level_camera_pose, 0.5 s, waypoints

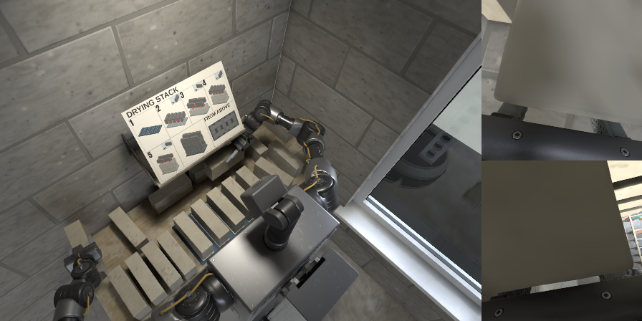R -15 1171 814, -62 55 -57, 67 0 -74, 60. L -537 1154 376, -49 56 67, -81 0 -59, 60. Base. Camera 2068, 5 83 56, 100 -5 0
R496793453438555443567500426060 L366789344451556567419500441060 B500500500

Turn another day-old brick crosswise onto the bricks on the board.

R514786446453554431583501444050 L397785351477554581404500472050
